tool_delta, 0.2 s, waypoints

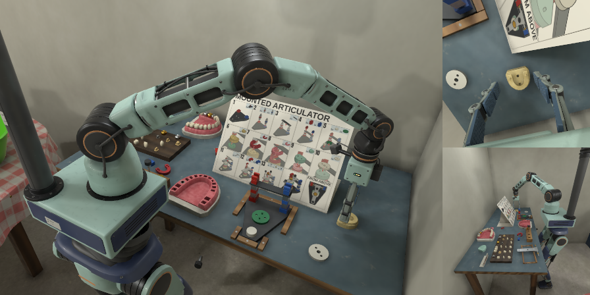R 383 681 702, 0 100 -1, 53 1 85, 76. Base. Camera 1586, 1 56 83, 100 -1 0

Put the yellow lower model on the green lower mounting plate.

R503504515500500500500 B500500500
